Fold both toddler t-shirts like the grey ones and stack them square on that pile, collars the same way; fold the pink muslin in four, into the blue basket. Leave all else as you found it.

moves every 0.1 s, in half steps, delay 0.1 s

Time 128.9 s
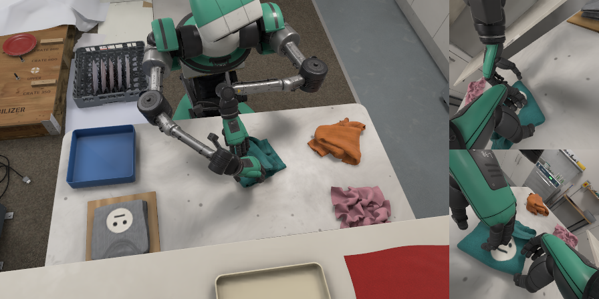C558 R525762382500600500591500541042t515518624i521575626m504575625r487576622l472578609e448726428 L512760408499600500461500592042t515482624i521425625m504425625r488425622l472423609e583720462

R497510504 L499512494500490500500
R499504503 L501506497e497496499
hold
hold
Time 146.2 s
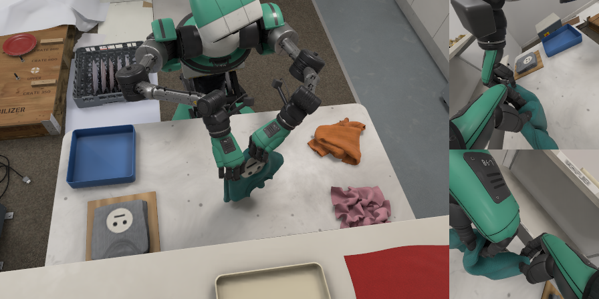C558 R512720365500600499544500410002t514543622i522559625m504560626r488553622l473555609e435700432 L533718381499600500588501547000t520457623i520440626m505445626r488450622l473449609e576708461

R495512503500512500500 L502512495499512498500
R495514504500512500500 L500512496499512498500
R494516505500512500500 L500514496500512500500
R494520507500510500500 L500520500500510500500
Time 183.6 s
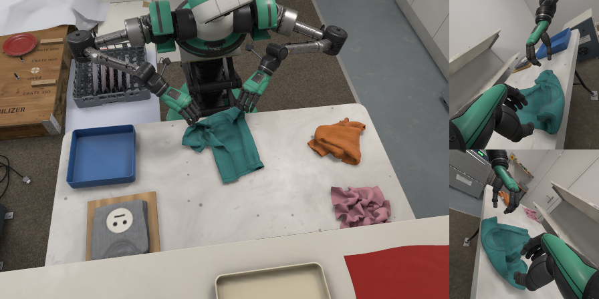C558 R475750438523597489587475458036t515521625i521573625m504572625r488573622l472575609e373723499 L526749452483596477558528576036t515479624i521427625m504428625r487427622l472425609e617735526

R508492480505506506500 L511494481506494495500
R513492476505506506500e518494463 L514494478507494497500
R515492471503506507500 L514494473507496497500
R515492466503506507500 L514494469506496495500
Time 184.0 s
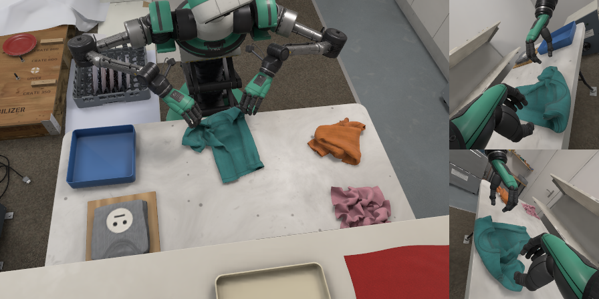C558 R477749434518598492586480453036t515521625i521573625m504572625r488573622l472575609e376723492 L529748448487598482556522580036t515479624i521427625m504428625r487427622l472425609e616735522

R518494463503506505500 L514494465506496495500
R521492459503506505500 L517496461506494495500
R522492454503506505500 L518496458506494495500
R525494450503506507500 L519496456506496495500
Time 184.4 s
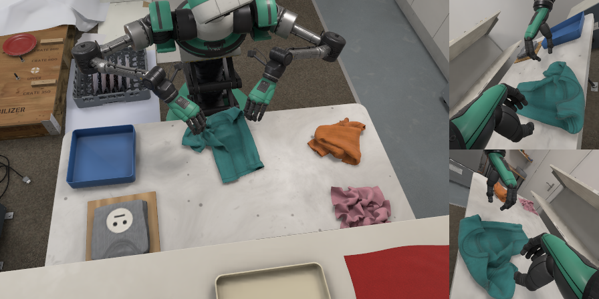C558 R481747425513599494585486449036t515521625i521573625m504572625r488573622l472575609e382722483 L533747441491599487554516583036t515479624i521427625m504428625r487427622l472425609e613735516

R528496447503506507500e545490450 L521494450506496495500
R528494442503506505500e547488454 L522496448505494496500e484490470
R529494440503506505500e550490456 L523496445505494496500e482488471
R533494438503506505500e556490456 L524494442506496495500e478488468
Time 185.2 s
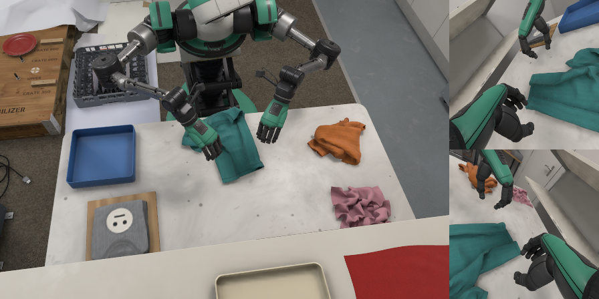C558 R495746399503600500581497441036t515521625i521573625m504572625r488573622l472575609e405719463 L543746417498600497549503587036t515479624i521427625m504428625r487427622l472425609e604732502

R523500460 L515500462503496496500
R515500471498502501500 L510498475
R507498486 L506498488499498498500
hold
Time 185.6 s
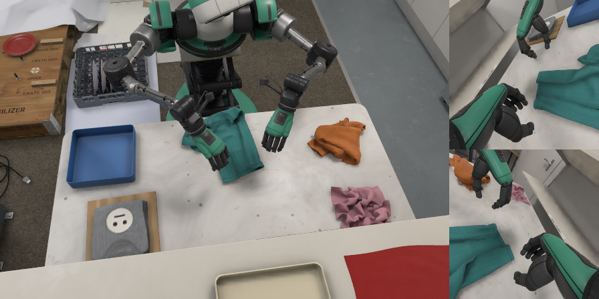C558 R499746391501600500579500439036t515521625i521573625m504572625r488573622l472575609e416717458 L547746409500600500547500588036t515479624i521427625m504428625r487427622l472425609e600730497

R501498502500500500500 L498498501
hold
R500500500
Rt500498500i500502500m500502500r500502500l500502500 Lt500502500i500499500m500498500r500498500l500498500
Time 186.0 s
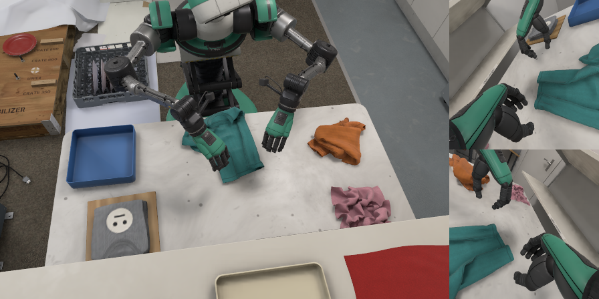C558 R499746391501600500579500439036t515521625i521573625m504572625r488573622l472575609e417717458 L547746409500600500547500588036t515479624i521427625m504428625r487427622l472425609e600730497

R504502498 L494502496500498500500
R511508495500496500500 L489508490500496500500
R518518491498494501500 L480516481500492500500i500499500
R523526489498494501500 L473524475500488500500
R528534489500492500500 L468530475500486500500
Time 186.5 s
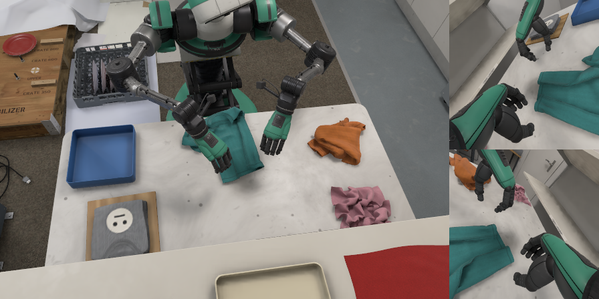C558 R501748390501600500581500441040t515520625i521575625m504574625r488575622l472577609e419718457 L544748407500600500544500590039t515480624i521426625m504426625r487425622l472423610e597730495

R527540492500490500500 L470536479498486501500
R522544496498490501500 L475540485498486501500
R519544498498490501500 L480544492500486500500
R513544498 L485542496
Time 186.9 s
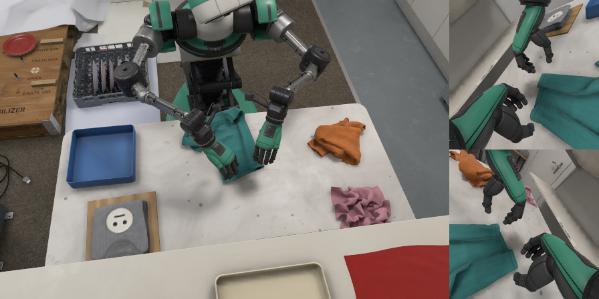C558 R507757388500600500585500447040t515519625i521575625m504574625r488575622l472577609e425722455 L538756402500600500534500594040t515481624i521426625m504426625r487425622l472423610e593733491

R509540500e502512499 L490540498
R505532502 L496532500
R503518501 L498520501
R501508502 L499508503
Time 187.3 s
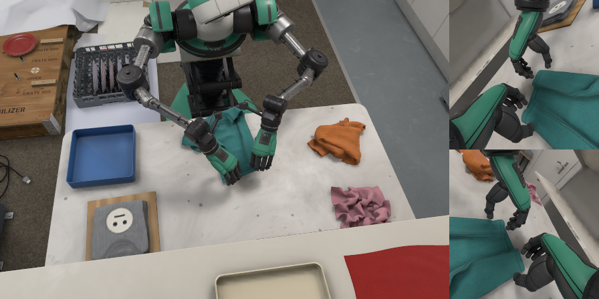C558 R509766388500600500586500449040t515519625i521575625m504574625r488575622l472577609e426725455 L536765401500600500531500595040t515481624i521426625m504426625r487425622l472423610e592737491

hold
R500500500 L500500500
hold
R500500500 L500500500
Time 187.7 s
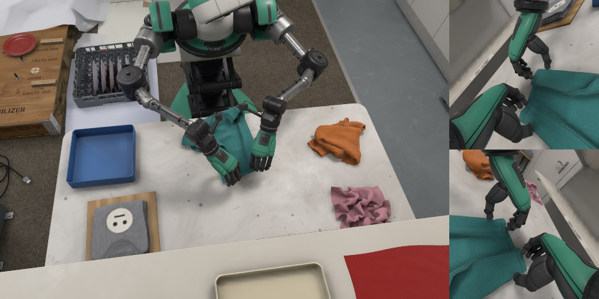C558 R509767388500600499586500449040t515519625i521575625m504574625r488575622l472577609e426726455 L536766401500600500531500595040t515481624i521426625m504426625r487425622l472423610e592737491

R499506503 L498506501
R499514503 L498514501
R501518502 L498518501
R501518502 L498516501
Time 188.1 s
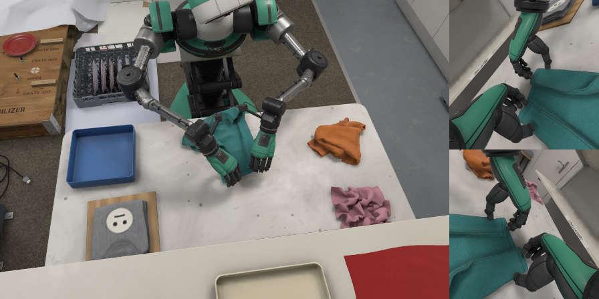C558 R509769388500600499586500449040t515519625i521575625m504574625r488575622l472577609e426726455 L535767401500600500531500595040t515481624i521426625m504426625r487425622l472423610e592738492

R501514502 L499508503
R500508500 L499504503
R500506500
R500506500 L500504500
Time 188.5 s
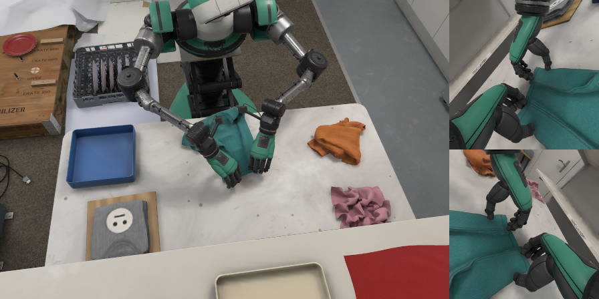C558 R509771388500600499586500449040t515519625i521574625m504574625r488575622l472577609e426728455 L535769401500600500531500595040t515481624i521426625m504426625r487425622l472423610e592739492

R500506500
L500506500
Li500500501
hold
Rt499500500 Lt501500501
R500508500
hold
Ri501501501
hold
Lt500501499
Li501499500
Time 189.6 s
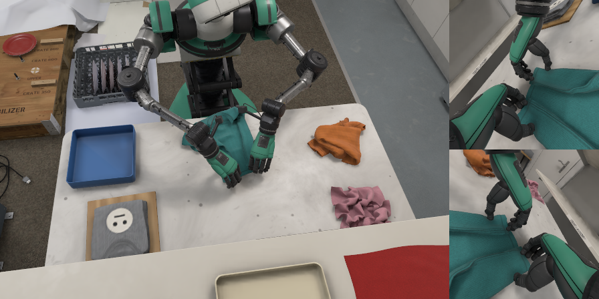C558 R509772388500600499586499449040t515519625i521574626m504574625r488575622l472577609e425728455 L535769401500600499531501595040t515481625i521426626m504426625r487425622l472423610e592739492

Rt500501499i500499500r500499500l500499500 Lt500499499i501501500r500501500
R498508501t500503499i500498499r500494500l500495500 Lt500497500i500502500r500505500l501505500
Rt501508499i500496499m500499500r500493500l500494500 Lt500492499i500505499m500502500r500506500l501507500
R498506501t501511499i500494499m500497500 Lt501487498i500507498m500503499
Rt501513498i500493499m500497499 L501506502t501487498i500508499r500503500
Rt501518495i500490498m500495498r500499500l500498500 Lt501487497i500508499m500504499r500502500l500502500
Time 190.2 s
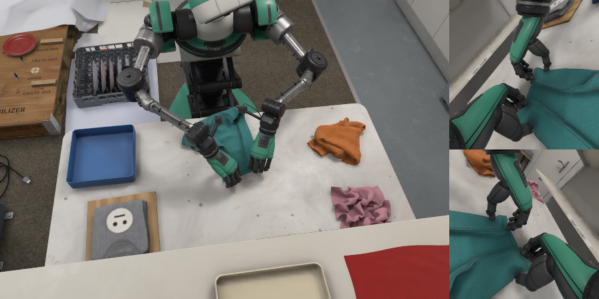C558 R509772388500600499586499449032t515525624i521571625m504573625r488569622l472571609e425728455 L535769401500600499531501595031t515474623i521429625m504427625r487431622l473429610e592739492

R498506501t501512497m500495499r500498500l500497500 Lt500492498r500502500
Rt501509498i499493499m500495500r500497500l501496500 Lt500492498i499508499m500505500r500503500l500503500
Rt500502500r500496500l501496500 L501506502t500496499r500504500l500503500
R497506499t499498501r500496500l500496500 Lt500500501i500504499r500504500l500504500
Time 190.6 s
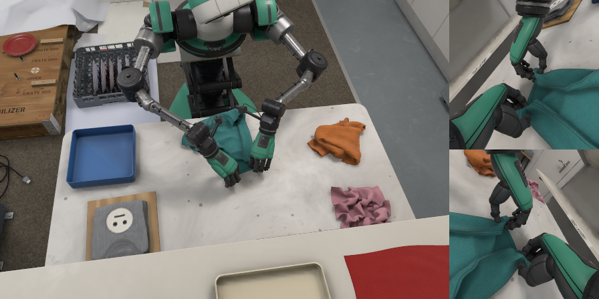C558 R509772388500600499586499449010t517541620i521563623m504567624r488567622l472568609e425728455 L535770401500600499531501595014t516462621i521436624m504431624r487433622l473431610e592739492

Rt499495502i500499501r500496500l500497500 Lt500503501i500501500r500504500l500504500
Rt499494502i500500501l500497500 Lt500505502
Rt499494502i500501501m500500501 Lt500505502i500499501m500500501r500502500
R497508499t500495502l500499500 Lt499505502
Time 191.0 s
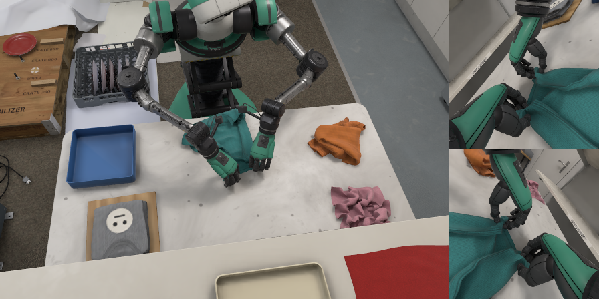C558 R509772388500600499586499449012t516537622i520561624m504566624r488562622l472564609e425728455 L535770402500600499531501595012t516463622i521438624m504434624r487438622l473436610e592739492

Rt499494502i501504501m500502501r500503500l500504500 L503506501t499506502i500497501m500499501r500497500l500497500
R496508502t500497501m500501500r500502500l500502500 L503508501t499503501r500498500l500498500
Rt500503500i500501501m500499500r500499500l500499500 Lt500497499i500500501m500501499r500501500l500501500
Rt501507498i500498500 Lt501493498i500502500m500502499
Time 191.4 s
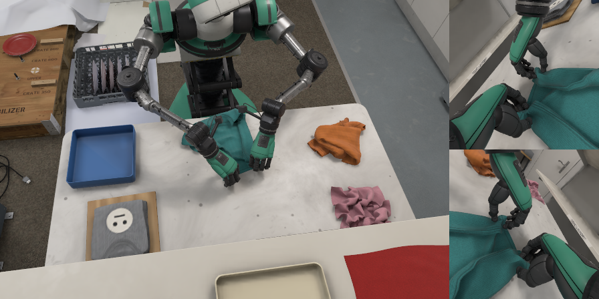C558 R509772388500600499586499449018t515532624i521563624m504567625r488563622l472566609e425728455 L535770402500600499531501595019t515469624i521437625m504433625r487437622l473435610e592739492

Rm500498500 L500506500t501495499i500501500
Rt501510497i500495499m500496499r500498500l500499500 Lt501492498i500503499m500502500
Rt500509498i500494499 Lt501489496i500506498m500503499
Rt501515494i499491497m500495498 L501506502t502481492i500511496m500506498l500501500
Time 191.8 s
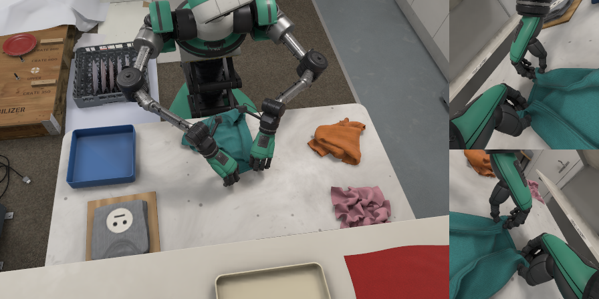C558 R509772388501600499586499449010t516539622i521562624m504565625r488561622l472563609e425728455 L535770402500600499531501595012t516463623i521438625m504435624r487439622l473437610e592739492

R496508500t501515493i499490496m500495498r500499500l500498500 Lt502483492i499511496m500506498r500501500
Rt502518492i499488496m500494498r500498500 L503506501t502483492i499512496m500505499
R496508500t502517492 Lt502482492i499513496m500505499
R496508500t502518491i500487496m500494498 L503506501r500501500l500501500
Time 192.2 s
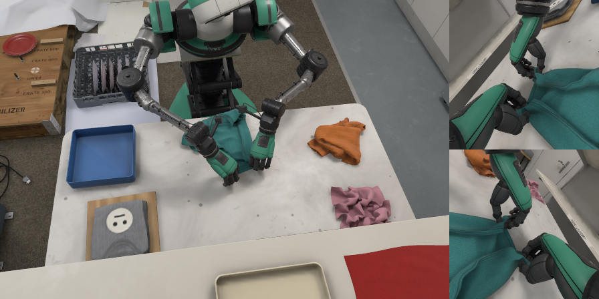C558 R509772388501600499586499449002t516544621i520560624m504561624r488559622l472561609e425728455 L535770402500600499531501595002t516456620i521439624m504439623r487440622l473438610e592739492

Rt502519490i500485495m501493498r500499500l500499500 L503506501t502481491i500515495m500506498r500502500l500502500
Li499516495r500503500l500503500
R496510500t502520490r500499500l500498500 Lm501507498
Ri499484495r500499500 L501508502t502480490
Rm500493497 Li499517494r500501500l500501500
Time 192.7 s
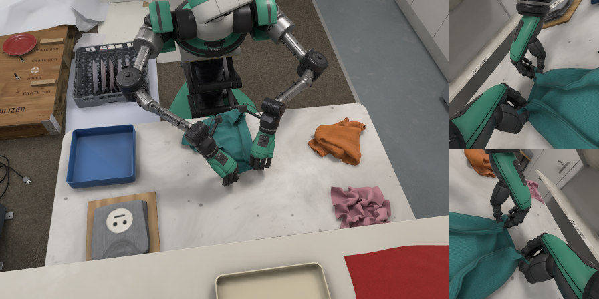C558 R509772389501600499586499449001t517544621i522560624m505561624r488557622l472559609e425728455 L535769402500600499531501595000t516455621i520439625m504440624r487443622l472441610e593739492

Rt502521489m500492497r500499500l500499500 L503506501i500517494r500501500
R496510500i498484494r500499500 Lm500507497l500501500
Rl500499500 Lt503479489r500502500
Rt502522489r500499500 Li499518493l500501500
hold
Rm500492497
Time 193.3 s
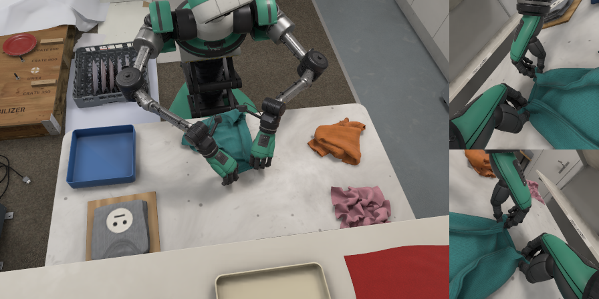C558 R509772389501600499586499449001t516544621i521560625m504560625r488555622l472557609e424728456 L535769402500600499531501595000t517455621i522440625m504440624r487445622l472443610e593739493

R497508499i499483494l500499500
R497502499 L500500500m500507497
R496492500r500499500 L500490500
R496472502501502502500t503523489m500491497 L500470500500502500500
R497448504500504500500 L501446502500504500500
R498430510500504500500i500482493 L500430504500504500500
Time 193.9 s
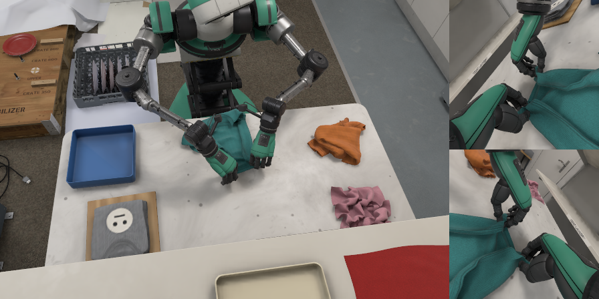C558 R508769389500600500586500448000t516544621i520559625m504560625r488555622l472557609e424727455 L535767402500600500531500595000t517455621i522440625m504441624r487445622l472443610e593738492

R497422512501504502500t503524488r500499500l500499500 L501424506500504500500m501507497
R500420513500506500500m501490496e498460501 L501420506500506500500
R501420515500506500500e497458504 L500420509502506499500
R495422518501506502500r500499500 L499420512502506499500
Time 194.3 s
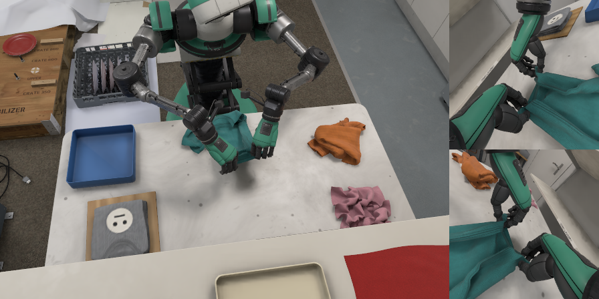C558 R508753391500600499584500445000t516545622i521560626m503560626r488554622l472556609e423720456 L535751403500600499535501594000t517455621i522440625m504441624r487445622l472443610e592732490

R494420520500506500500i499481493 L497420512500506500500
R491422524500508500500 L494422516500508500500
R490422527500510500500l500499500 L492422517500508500500e493458494
R488422530501510502500i498481492 L490422520500510500500
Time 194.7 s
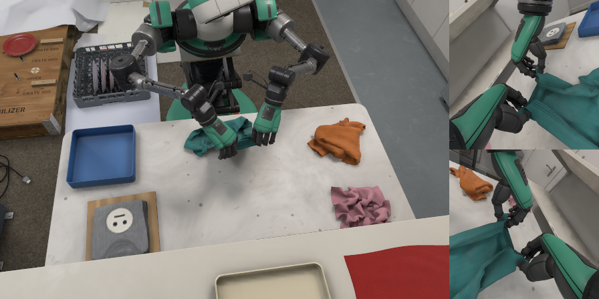C558 R507736395500600499581500441000t516544622i522559626m504560626r488553622l472556609e422713457 L535733406500600500539500592000t517455621i522440625m504441624r487445622l472443610e590724488

R488424535501508502500t503525487r500499500e489460514 L489422523500510500500
R486428535500508500500 L489426523500510500500l500501500
R485434534500510500500t503525487 L489434523500508500500
R490452525 L489452519500506500500
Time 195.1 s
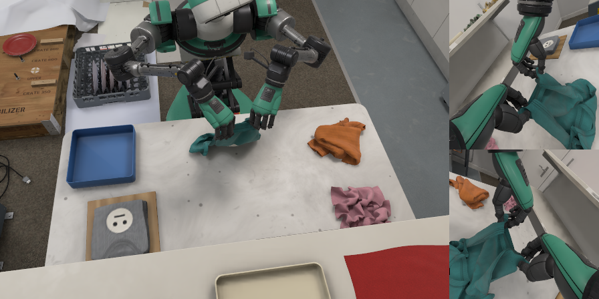C558 R504719402500600499576499436000t516544622i521559626m504560626r488553622l472555609e420704459 L532716411500600500546500589000t517455621i522440625m504441624r487445622l472443610e588715488

R492466517500504500500 L494468512502506499500
R496482511501504502500 L499482507
L497492504
hold
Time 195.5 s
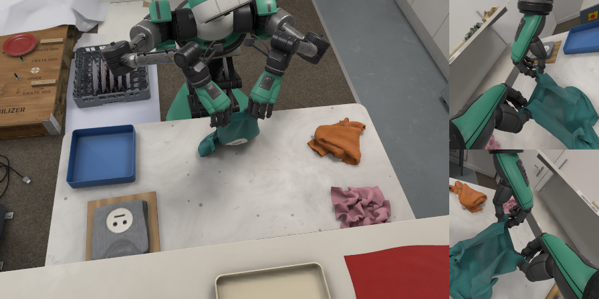C558 R502711406500600499573500432000t516544622i521559626m504560626r488552622l472555609e419701460 L531709414500600500550500587000t517455621i522440625m504441624r487445622l472444609e586711487

hold
hold
hold
R499496503 L501494502498500501500
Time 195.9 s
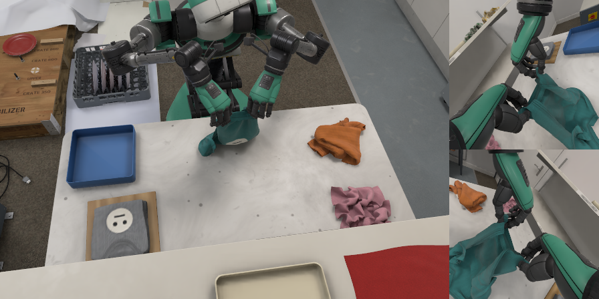C558 R502711406499600499573500432000t516544622i521559626m504560626r488552622l472555609e420701460 L531709414500600500550500587000t517455621i522440625m504441624r487445622l472444609e585711487

R499484503 L500484504
R500470504499500498500e509494500 L500472504e487486502
R500460504e512486503 L498460505e482474504
R498450505497500499500e514476507 L498448505497500499500e482464509
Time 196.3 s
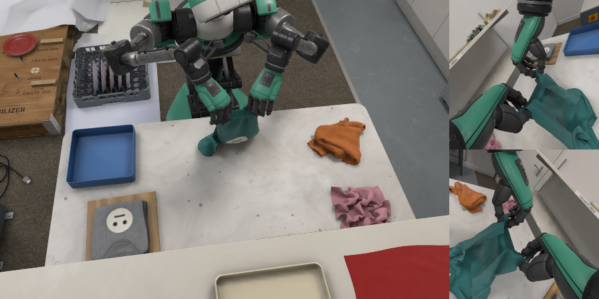C558 R502708406500600499573500432000t516544622i521559626m504560626r488552622l472555609e421700460 L531706414500600500550500587000t517455621i522440625m504441624r487445622l472444609e584709487

R498452505e519476507 L500452504e479464508
R501452502e516464510 L501454502e481456511
R500456500e513460514 L500456500e484454514
R500460500e512462512 L500460500e486456513
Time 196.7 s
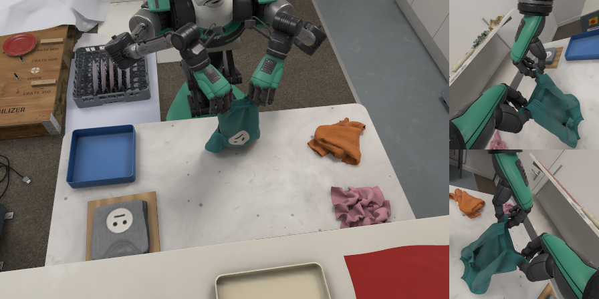C558 R502696407500600498573499432000t516544622i521559626m504560626r488552622l472555609e424693462 L530694415500600499550501587000t517455621i522440625m504441624r487445622l472444609e580700489

R500462500e510464513 L500462500e488460512
R500464500e508466512 L500466500e488462512
R500466500e508466512 L500464500e488462512
R500464500e508466512 L501464502e488462512
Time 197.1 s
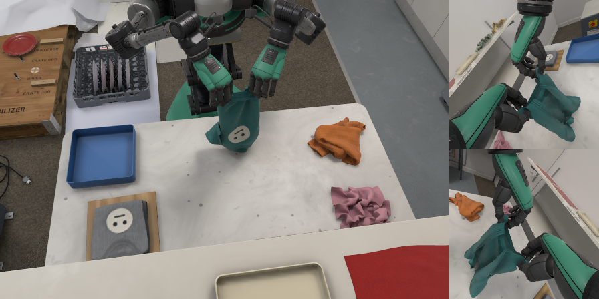C558 R502688407500600498573499432000t516544622i521559626m504560626r488552622l472555609e426685465 L530686415500600499550501587000t517455621i522440625m504441624r487445622l472444609e577691491

R500464500e510466513 L500466500e488462512
R500462500e510462513 L500462500e486458513
R500460500e511460515 L500458500e485454511
R500462500e510462513 L500462500e487458510
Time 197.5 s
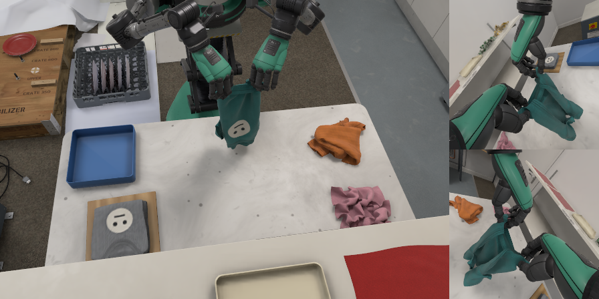C558 R502680407500600498573499432000t516544622i521559626m504560626r488552622l472555609e429677468 L530678415500600499550501587000t517455621i522440625m504441624r487445622l472444609e574682494

R500468500e510466511 L500468500e487462510
R499464498e512464512 L501464497e485458511
R500460500e515460513 L501458497e484454512
R500460500e515458513 L500460500e483454510
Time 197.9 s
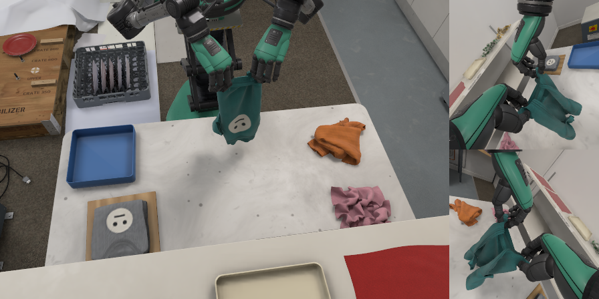C558 R502672407500600498573499432000t516544622i521559626m504560626r488552622l472555609e431669470 L530670415500600499550501587000t517455621i522440625m504441624r487445622l472444609e571672496

R502460499500500500500e517458512 L500460500e483454510
R501462497e517460512 L502464499e483456510
R501470497e514466511 L499470498e485460510
R499478498e512478507 L501480497e487472506
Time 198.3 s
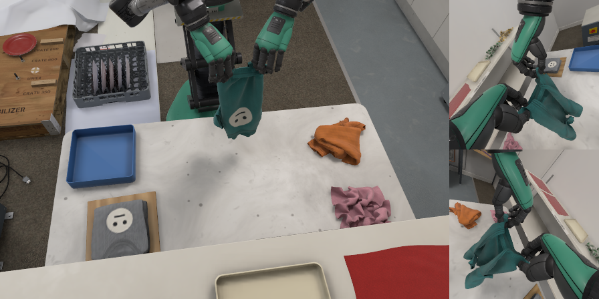C558 R502663407500600499573499432000t516544622i521559626m504560626r488552622l472555609e435660473 L531661414500600499550501587000t517455621i522440625m504441624r487445622l472444609e567662498

R499490498e512492503 L502490499502500499500e487486502
R501500497503500501500e510500502 L500500500
R499502498e506502499
R500498500500500500500
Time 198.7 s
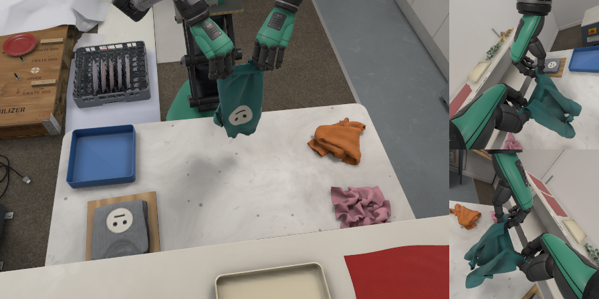C558 R502661406500600499573500432000t516544622i521559626m504560626r488552622l472555609e437657474 L531659414500600500550500587000t517455621i522440625m504441624r487445622l472444609e565659499

hold
L499494503
hold
hold
